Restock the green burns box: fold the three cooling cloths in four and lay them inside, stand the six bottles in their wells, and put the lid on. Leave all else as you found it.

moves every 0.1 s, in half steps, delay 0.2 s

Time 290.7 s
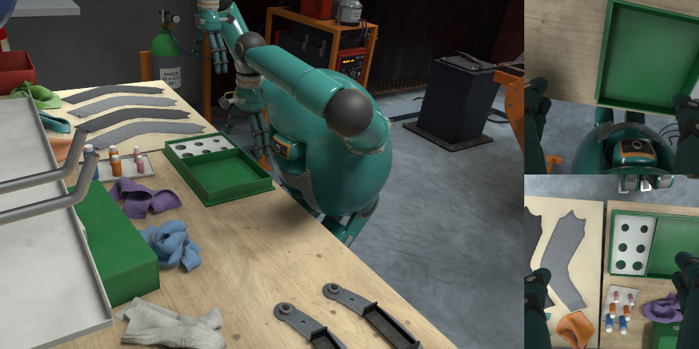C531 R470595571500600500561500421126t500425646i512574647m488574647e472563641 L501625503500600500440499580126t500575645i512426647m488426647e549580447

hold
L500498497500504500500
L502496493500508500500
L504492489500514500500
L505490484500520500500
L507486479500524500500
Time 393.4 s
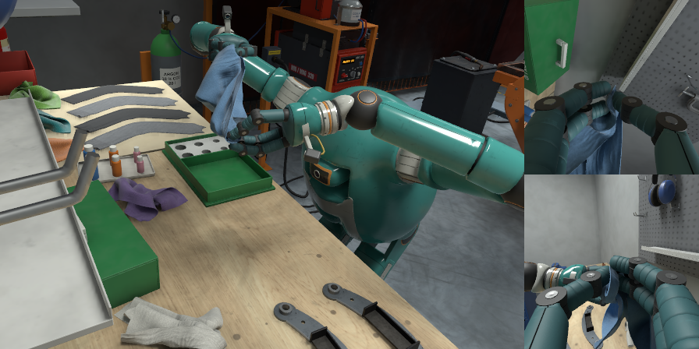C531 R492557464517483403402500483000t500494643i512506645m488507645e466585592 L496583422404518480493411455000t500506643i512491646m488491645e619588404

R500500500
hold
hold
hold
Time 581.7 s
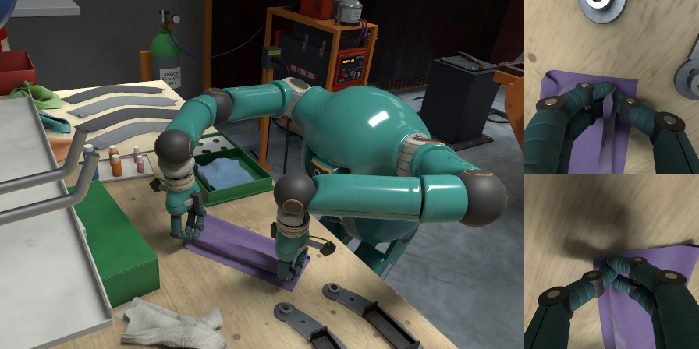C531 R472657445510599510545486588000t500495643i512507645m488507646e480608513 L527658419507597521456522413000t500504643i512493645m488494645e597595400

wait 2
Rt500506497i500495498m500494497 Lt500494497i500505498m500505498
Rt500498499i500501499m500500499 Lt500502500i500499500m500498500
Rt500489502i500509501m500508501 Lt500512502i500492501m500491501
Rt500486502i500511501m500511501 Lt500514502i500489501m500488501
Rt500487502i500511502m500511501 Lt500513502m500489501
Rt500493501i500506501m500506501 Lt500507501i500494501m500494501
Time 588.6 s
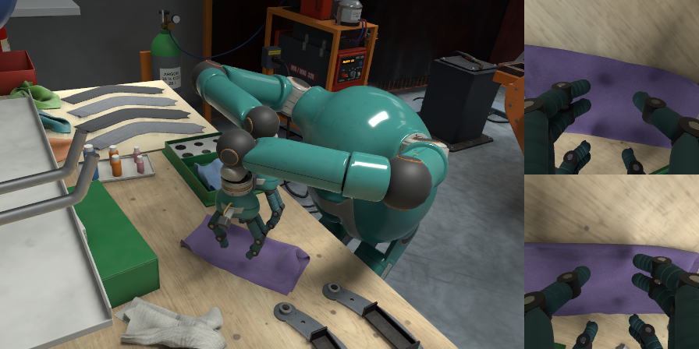C531 R509650451500600493592497461044t500469646i512530647m488530647e475594523 L499651430506600505408504538044t500531646i512470647m488470647e568596410

R500522500 L500522500500502500500
R500512500 L502514499
hold
hold
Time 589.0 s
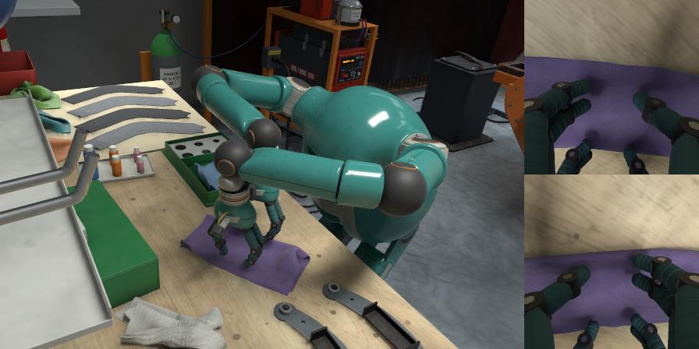C531 R509657451500600493589497455044t500469646i512530647m488530647e475597522 L499658431506600504411504545044t500531646i512470647m488470647e567599409

hold
R500504503 L498502501
R500506503499500498500 L498504501
R498508501 L500506500
R500506500 L500504500e501494502
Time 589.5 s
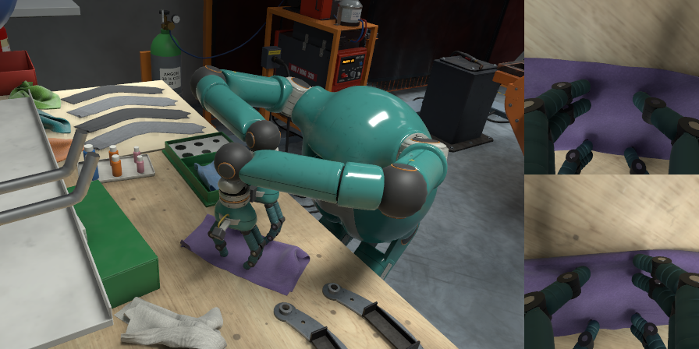C531 R509657451500600493589497455044t500469646i512530647m488530647e475597522 L499658431506600504411503545044t500531646i512470647m488470647e567599409

R500504500 L500502500
hold
R500500500
hold
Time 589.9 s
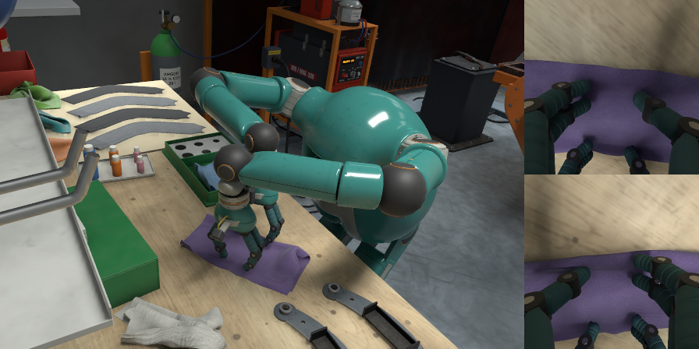C531 R509659451501600492589496455044t500469646i512530647m488530647e474598522 L499659431506600504411504545044t500531646i512470647m488470647e567599409

L500502500
R500502500 L500504500
R500504500 L501506502
R500506500t500499500 L501506502
L502506499
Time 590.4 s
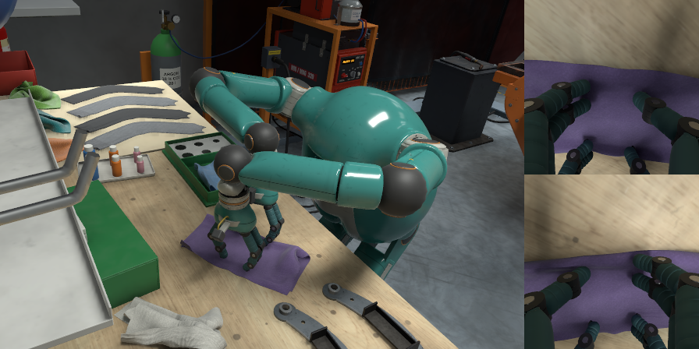C531 R509659451501600492589496455044t500469646i512530647m488530647e474598522 L499659431506600504411503545044t500531646i512470647m488470647e567599409

R500506500 L502508499
Ri500499500m500499499 Lt500499500i500501500m500502500
Rt500505499i500496499m500495499 Lt500494499i500505499m500506499
Rt500510498i500492498m500491498 Lt500489497i500508498m500509497
